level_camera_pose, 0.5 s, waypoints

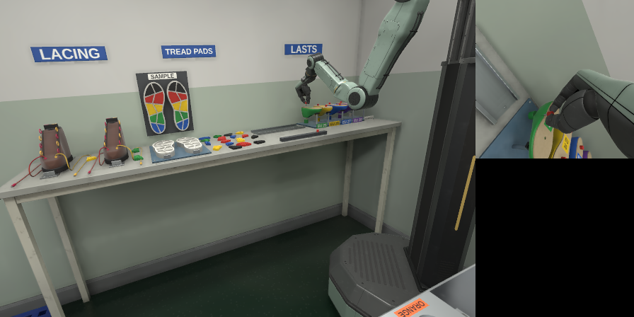R 409 135 1477, 31 93 22, -47 -5 88, 0, tips 20 43 149, 22 70 151, 8 53 83, -13 49 73. Base. Camera 1111, -2 31 95, 100 7 0
R602534619531593522453495588000t500500500i500500500m500500500r500500500 B500500500

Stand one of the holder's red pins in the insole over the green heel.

R606533636530593523449495586000t501506499i501495498m500500501
